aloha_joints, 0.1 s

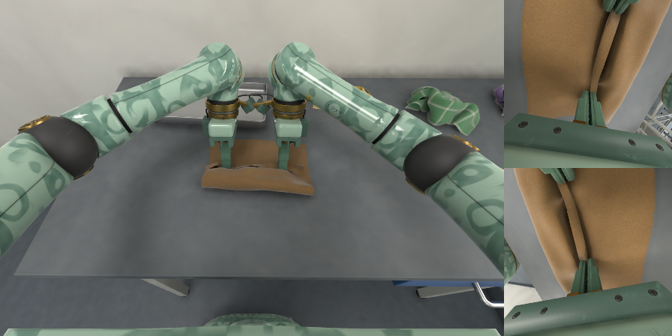R joints 71 13 -62 74 136 -148 29, 475 -72 879, -37 1 -93, 93 -3 -37, 2. L joints 77 12 -73 71 134 -136 18, 479 61 877, -37 1 -93, -93 2 37, 2. Torso joints 293. Base. Head 0 55. Camera 156 0 1317, 57 0 -82, 0 -100 0
[1.342, 0.210, -1.267, 1.243, 2.344, -2.367, 0.310, 0.02, 1.236, 0.221, -1.089, 1.296, 2.379, -2.577, 0.503, 0.02, 0.293, 0.000, 0.000, 0.000, 0.000, 0.960]

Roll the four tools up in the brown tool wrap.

[1.338, 0.216, -1.269, 1.252, 2.342, -2.365, 0.312, 0.03, 1.234, 0.223, -1.091, 1.304, 2.380, -2.575, 0.506, 0.03, 0.293, 0.000, 0.000, 0.000, 0.001, 0.960]
